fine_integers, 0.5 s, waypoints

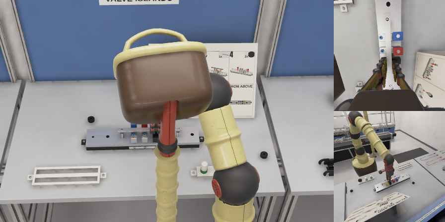R 569 169 86, 0 0 -100, 100 -6 0, 15. Base. Camera -616 262 1386, 69 -8 -72, -10 -99 1
56928,16925,8586,-22845,-21477,13,1536,0,0,0

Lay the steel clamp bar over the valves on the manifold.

56891,16958,7540,-22842,-21474,-18,842,14,13,0
